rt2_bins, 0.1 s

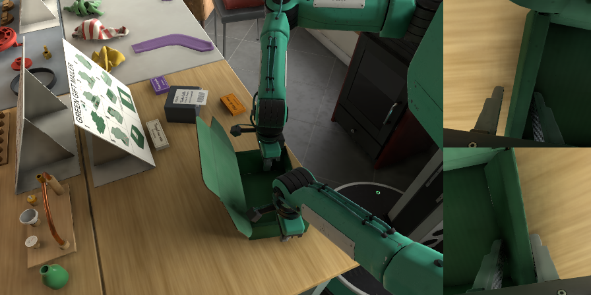R 546 -80 28, -1 -1 -100, -2 -100 1, 30. L 555 143 23, 1 0 -100, -2 -100 0, 32. Base. Camera 740 477 798, -7 -64 -77, -99 15 -3

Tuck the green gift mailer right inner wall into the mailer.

0 128 125 129 129 128 128 208 128 128 128 128 128 128 180 128 128 128
